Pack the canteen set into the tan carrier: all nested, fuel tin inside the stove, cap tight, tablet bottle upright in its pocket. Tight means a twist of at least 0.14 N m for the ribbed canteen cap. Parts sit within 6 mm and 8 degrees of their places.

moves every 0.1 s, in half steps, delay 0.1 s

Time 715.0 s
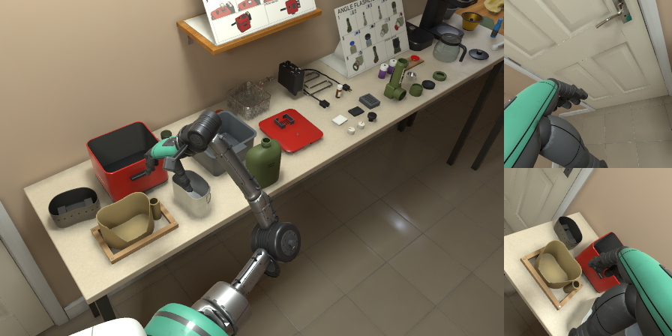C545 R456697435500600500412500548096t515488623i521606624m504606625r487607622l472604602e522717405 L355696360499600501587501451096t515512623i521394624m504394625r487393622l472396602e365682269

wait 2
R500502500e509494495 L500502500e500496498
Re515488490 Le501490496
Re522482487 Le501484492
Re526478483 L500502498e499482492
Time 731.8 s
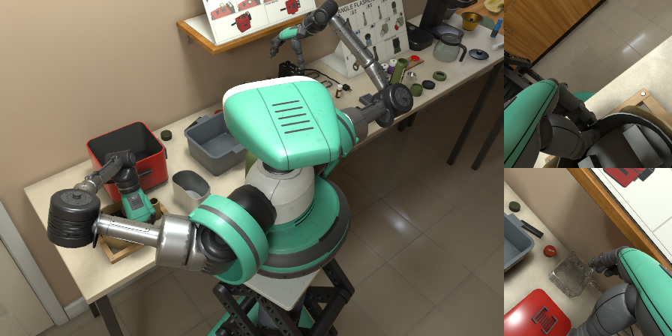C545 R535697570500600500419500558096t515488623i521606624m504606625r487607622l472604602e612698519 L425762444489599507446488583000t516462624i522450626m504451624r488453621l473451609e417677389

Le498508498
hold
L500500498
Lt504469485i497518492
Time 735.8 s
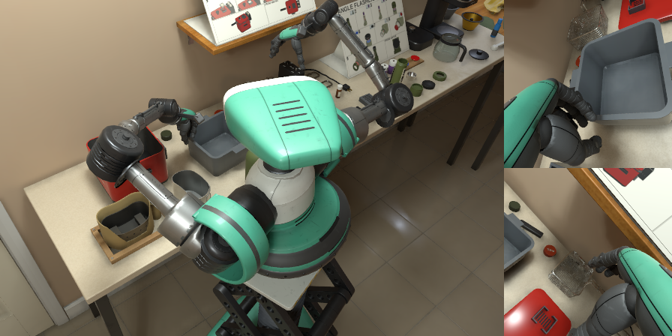C545 R535697570500600500419500558096t515488623i521606624m504606625r487607622l472604602e612698519 L458740522500600500468500405019t515470624i521436626m504436625r488436622l472434609e433664422

hold
hold
B500499500
L500500500 B500496498
B500491494
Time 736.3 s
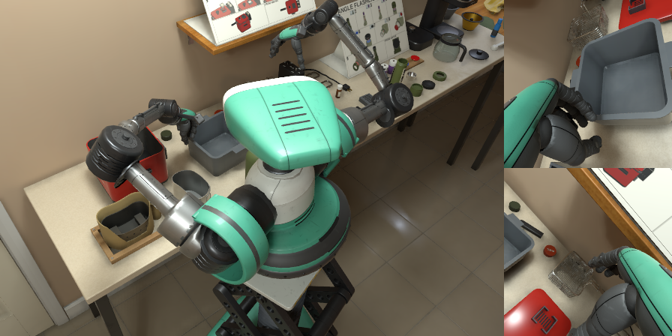C545 R536697570500600500419500558096t515488623i521606624m504606625r487607622l472604602e612698519 L458740522500600500467500405019t515470624i521436626m504436625r488436622l472434609e433664422

B500485489
B499479485
B499474482
B499469479
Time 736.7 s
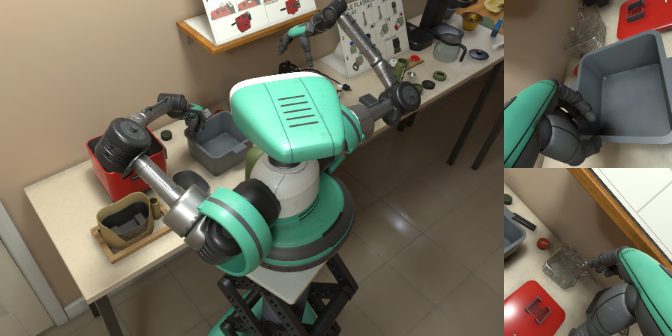C545 R545697575500600500421500561096t515488623i521606624m504606625r487607622l472604602e618698521 L465740530500600500464500407019t515470624i521436626m504436625r488436622l472434609e437664430

B498464475
B498459472
B498456469
B498452467
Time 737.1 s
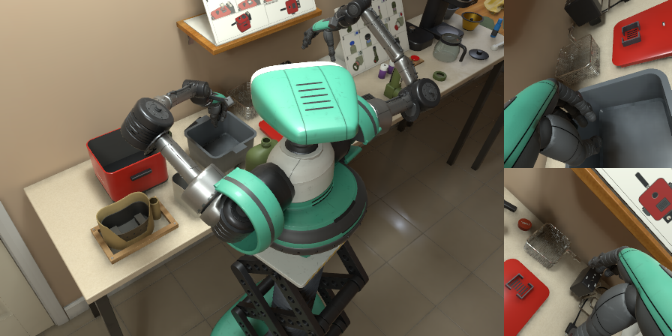C545 R566696586500600500426500567096t515488623i521606624m504606625r487607622l472604602e634698526 L483740547500600500457500410019t515470624i521436626m504436625r488436622l472434609e447664448

B497450464
B497447463
B496446462
B497445462
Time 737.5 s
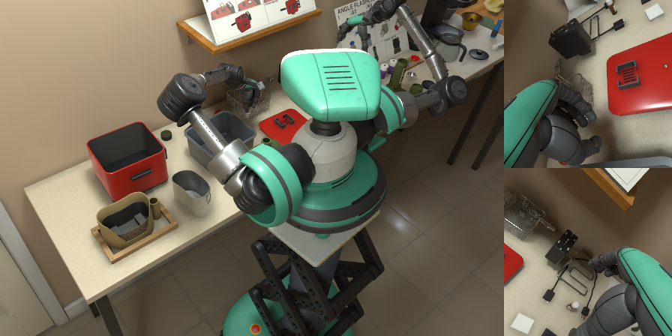C545 R597697598500600500433500575096t515488623i521606624m504606625r487607622l472604602e658698530 L511740568500600500448500415019t515470624i521436626m504436625r488436622l472434609e463664472

B497446462
B497446462
B497447463
B497449464
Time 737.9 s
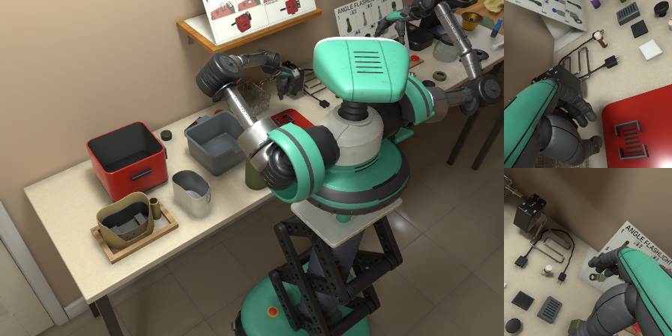C545 R632697607500600500442500582096t515488623i521606624m504606625r487607622l472604602e684698533 L543740587500600500439500421019t515470624i521436626m504436625r488436622l472434609e485664497

B497451466
B497454468
B498458471
B499463474
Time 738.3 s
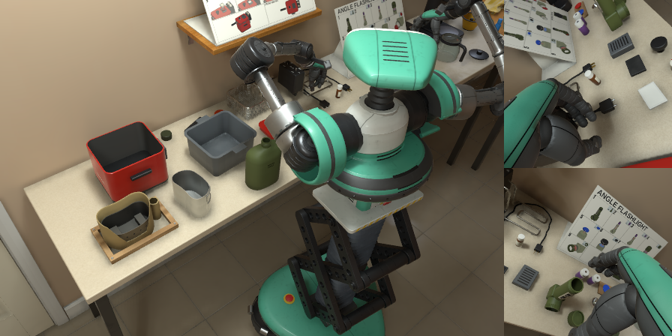C545 R663697611499600500451500587096t515488623i521606624m504606625r487607622l472604602e708698532 L572740600500600500431500428019t515470624i521436626m504436625r488436622l472434609e506664517

B499467477
B499472480
B499477484
B499483488
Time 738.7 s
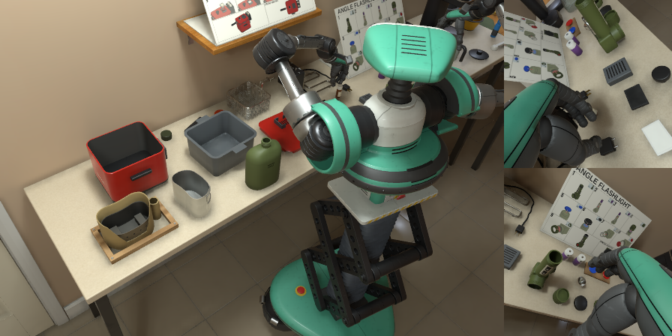C545 R684697612499600500456500590096t515488623i521606624m504606625r487607622l472604602e725698530 L592740607500600500426500432019t515470624i521436626m504436625r488436622l472434609e522664529

B499489492
B500495496
hold
hold
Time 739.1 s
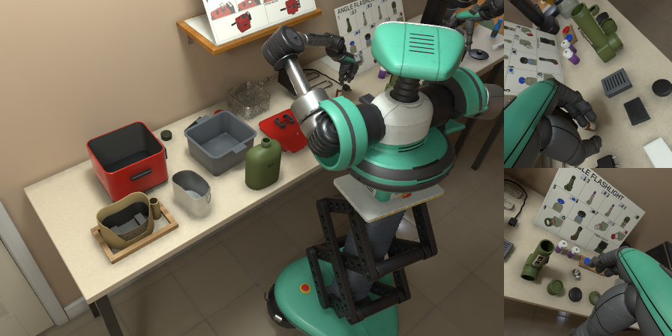C545 R690697612499600500458500591096t515488623i521606624m504606625r487607622l472604602e731698529 L599740609500600500425500434019t515470624i521436626m504436625r488436622l472434609e528664534

hold
hold
hold
Lt500501500i500499500
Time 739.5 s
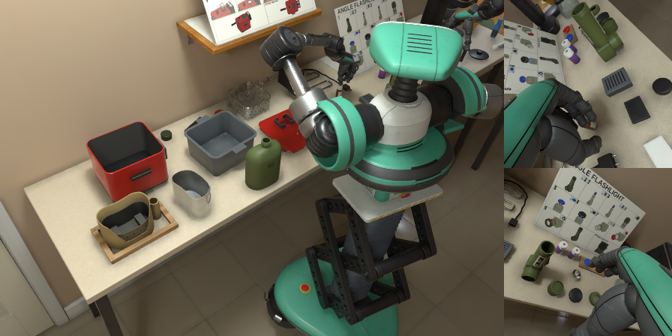C545 R689697612500600500458500591096t515488623i521606624m504606625r487607622l472604602e731698529 L598740609500600500425500434019t515470624i521436626m504436625r488436622l472434609e527664534

Lt500508502i499490502m500506495r500502499
Lt500522502i497476502m501518480r501516488l503509496
Lt501531501i496465499m501519464r502526467l506522482
Lt501531498i495470496m502513462r502521454l507527464
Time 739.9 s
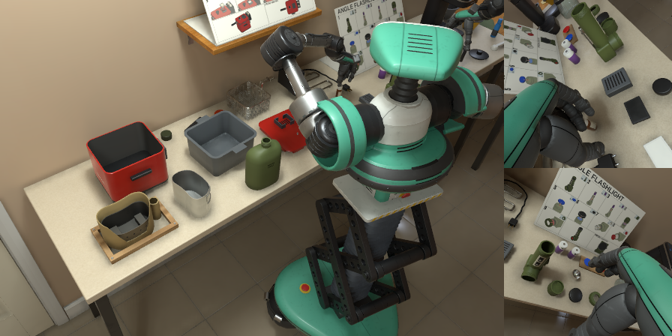C545 R689697612500600500458500591096t515488623i521606624m504606625r487607622l472604602e731698529 L598740609500600500425500434034t515484626i519420628m504449612r488446615l474439607e528664534

Lt500523497i496481496m502503474r501508459l504518459
Li498492498m500501488l501505469
Lm500501494r500499494l500500487
Lm500500495r500500498
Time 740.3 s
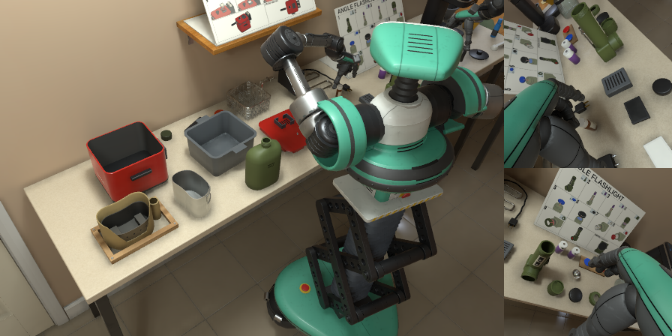C545 R689697612500600500458500591096t515488623i521606624m504606625r487607622l472604602e731698529 L598740609500600500425500434070t515510623i515394624m506457580r490460569l479462565e528664534

L500500502t500493502i500502501r500500498l500499498
L500506514500498500500t500487501i500506501r500499498
L498512528500494500500t500484501i500511501e502528512
L497516536500492500500t500488500i500513500
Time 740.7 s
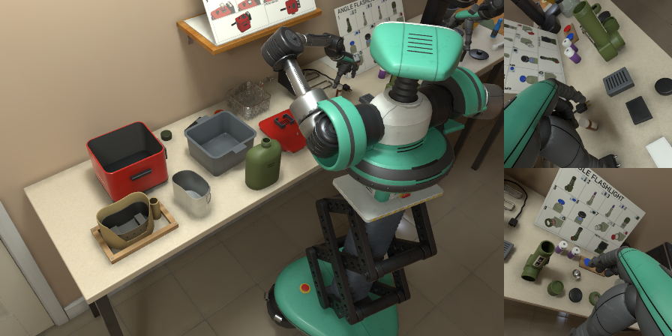C545 R689697612500600500458500591096t515488623i521606624m504606625r487607622l472604602e731698529 L598741610500600500426500433064t515506624i515398625m506457575r490460566l479461560e528665534

L499516538500492500500t500489500i500512500
L499516538500494500500t500487500i500512500
L499514538500494500500t500487500i500513500
L499516538502492500500t500496500i500508500
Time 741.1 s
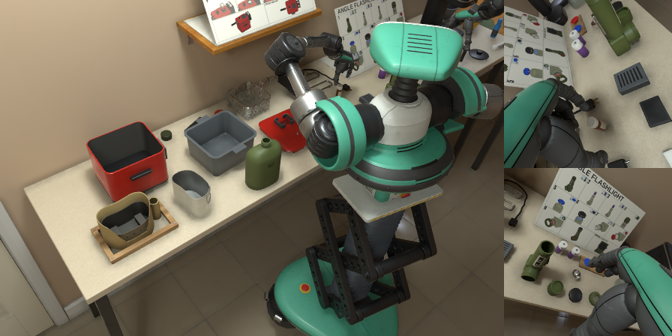C545 R689697612500600500458500591096t515488623i521606624m504606625r487607622l472604602e731698529 L597744618500600500429500429040t515490624i515414625m506457575r490460566l479461560e531672538

L499516538502492500500t500494499i500507499m500500499r500500499l500500499
L499516538500492500500t500502500i500501500r500501500
L499514538500492500500t500498500i500503500r500501500e521536513
L499516538502494500500t501494500i501508500r500500499e522542515
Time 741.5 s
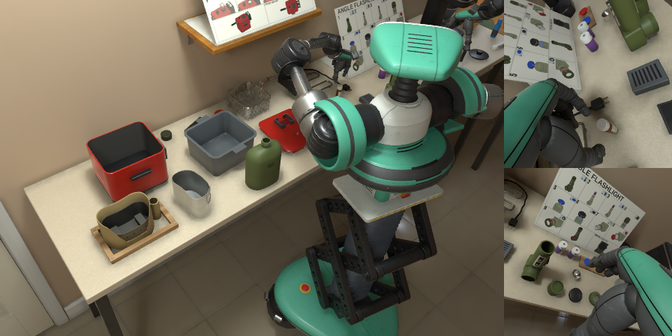C545 R689697612500600500458500591096t515488623i521606624m504606625r487607622l472604602e731698529 L597748626500600499433500426027t515482624i515424625m506457574r490460566l478461559e536678542

L497516536502494500500t501481496i502520496m500500497r500500498l501500498e523540513
L499510522t500499500i500501500m500500501r500499500l501500500e515528508
L499504508i499494501m500500501
hold
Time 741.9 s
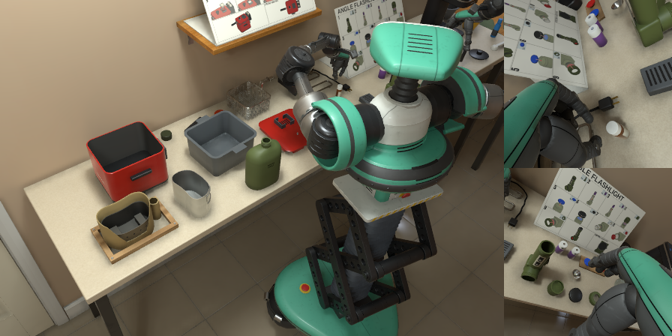C545 R689697612500600500458500591096t515488623i521606624m504606625r487607622l472604602e731698529 L597751633500600500436500423013t515474623i516434624m506457573r490460565l479461559e540686544

Lr500500501
hold
Li500499500
hold
L498498500
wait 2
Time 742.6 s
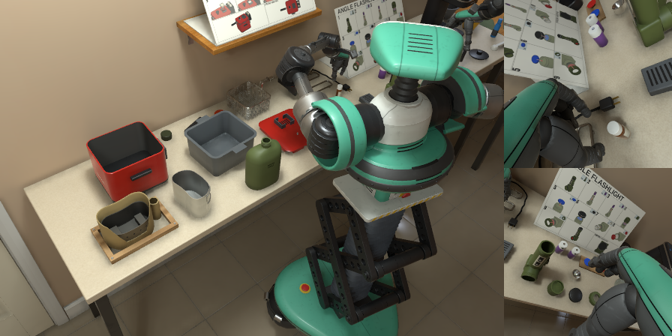C545 R689697612500600500458500591096t515488623i521606624m504606625r487607622l472604602e731698529 L597751633500600500436500423024t515481624i515426625m506457574r490460566l479461559e540686544

hold
L511516493500498500500
L522534487e500522502
L522542487e499538504
L509542495t500497500i500503500e500540502
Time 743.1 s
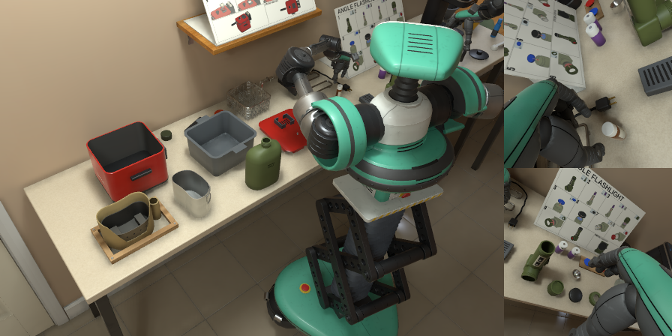C545 R689697612500600500458500591096t515488623i521606624m504606625r487607622l472604602e731698529 L598753632500600500437500422024t515481624i515426625m506457574r490460566l479461559e540687544

L502536498t500495500i500505500e500532500
L500528498e500526500
L500514500t500496500i500505500
Lt500496500i500505500
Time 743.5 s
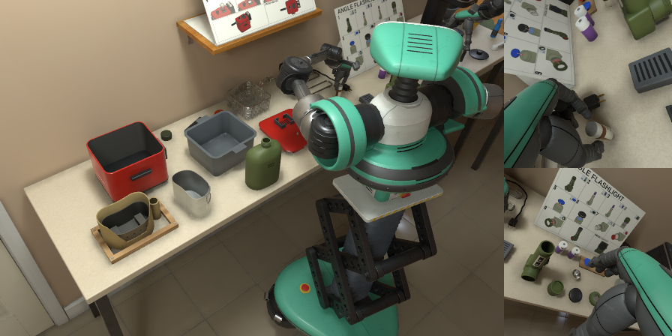C545 R689697612500600500458500591096t515488623i521606624m504606625r487607622l472604602e731698529 L600762631500600500437500422018t515477624i515430625m506457574r490460566l479461559e540695544

Li500505500
L500500498t500496500i500505500
Lt500496500i500505500
Lt500496500i500505500
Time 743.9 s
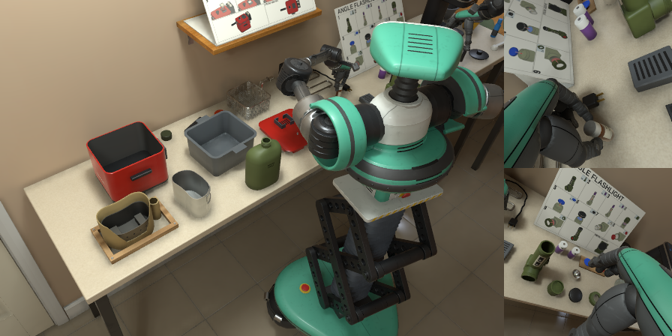C545 R689697612500600500458500591096t515488623i521606624m504606625r487607622l472604602e731698529 L600762631500600500437500422012t515473624i516435626m506457574r490460566l479461559e540695544

Lt500496500i500506500
Lt500497499i500505499
Lt501491497i502510496m500500498r500500498l500500498
Lt501484495i503516494m500500497r500500497
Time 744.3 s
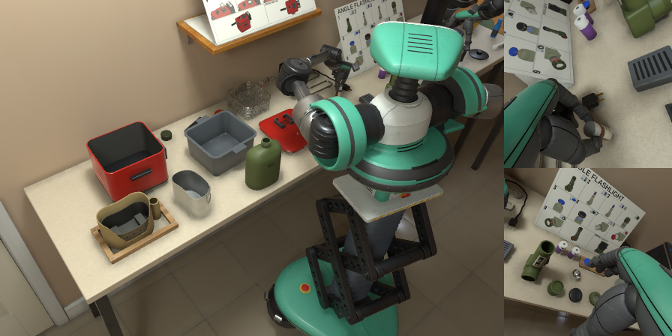C545 R689697612500600500458500591096t515488623i521606624m504606625r487607622l472604602e731698529 L600762631500600500437500422008t515471625i515438626m506457574r490460566l479461559e540695544

Lt502483495i503516494m500500497l500500497
L500496500t501482495m500500497r500500497
L500480500m500500497r500500497l501499498
L497462496m500500497l501499498e484492496
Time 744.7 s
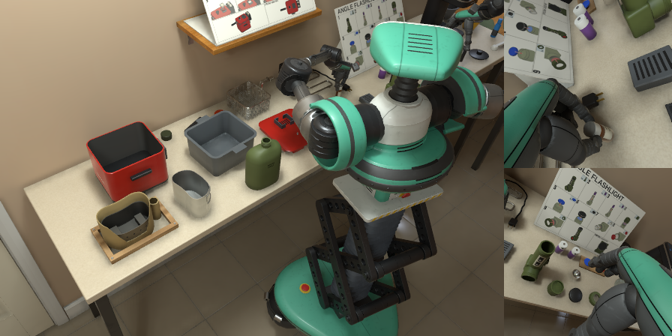C545 R689697612500600500458500591096t515488623i521606624m504606625r487607622l472604602e731698529 L600762631500600500437500422007t515470624i516440625m507456571r490460563l479460557e540695544

L475454477500494500500i502516494m500500497r500500497l500499498
L449456453498488500500
L432460435498484500500t502483495m500500497r500499497l500500498
L423466424498482500500e404442446
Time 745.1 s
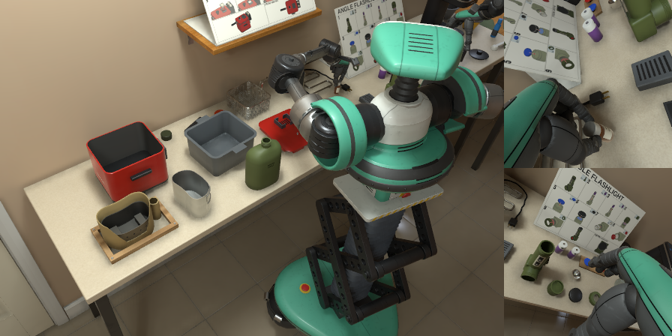C545 R690697612500600500458500591096t515488623i521606624m504606625r487607622l472604602e731698529 L595754627500600500440500420007t515469624i515439625m507456567r490460560l479459554e530690541

L418472419498482500500m500500497r500499498l500499498e409442436
L418476419498480500500e418450431
L418476419498480500500m500499498r499499499l500499498e423462426
L418478419498480500500e430468419
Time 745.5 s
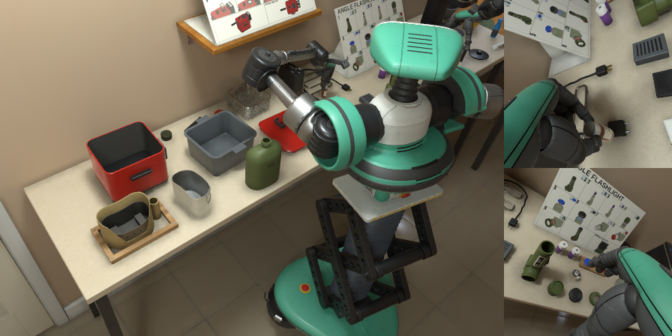C545 R689697612500600500458500591096t515488623i521606624m504606625r487607622l472604602e731698529 L579748610501600501452501412007t515469624i515439625m507456564r490459557l478459552e511678528

L418476419498482500500e433476411
L418480417498482500500r500499499e439482406
L418476419498480500500
L418478419496480501500
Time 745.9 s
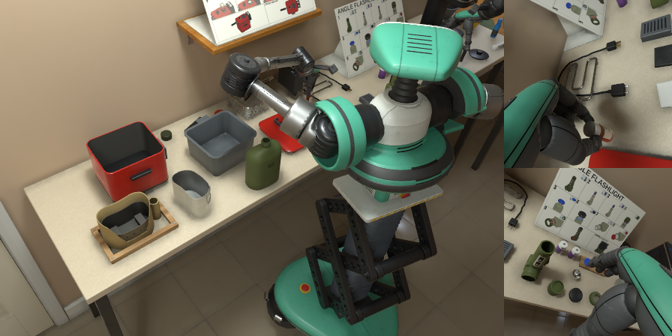C545 R689697612500600500458500591096t515488623i521606624m504606625r487607622l472604602e731698529 L561743593501600501464501407007t515470624i515439625m507455563r490458557l478458551e497673509

L418478419496480501500
L418478419498480502500
L416478419498482500500
L416478419498482500500e482536371
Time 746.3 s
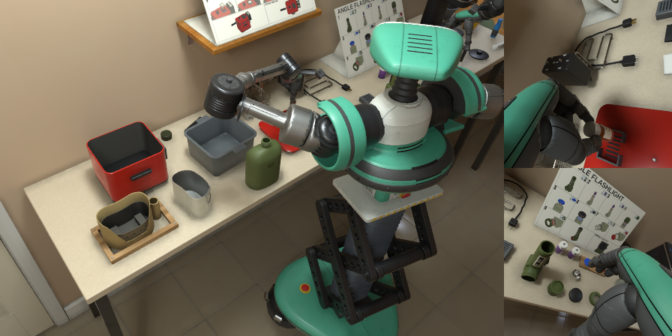C545 R689697612500600500458500591096t515488623i521606624m504606625r487607622l472604602e731698529 L544738577501600501479501402007t515470624i515439625m507455563r490458556l478458551e487675486

L418478419498480500500
L420476419498480502500
L418478419496482501500
L418480419496482499500
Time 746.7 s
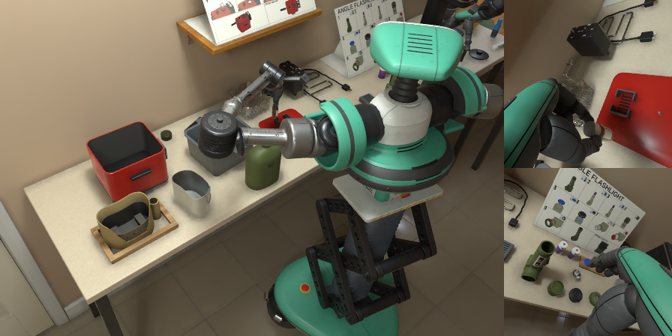C545 R689697612500600500458500591096t515488623i521606624m504606625r487607622l472604602e731698529 L527733560501600501493501400007t515470624i515439625m507455563r490458556l478458551e486686459

L416484419498480500500
L416490419498480502500e550582412
L416496419498480502500e556578424
L416498419498482500500e559566435
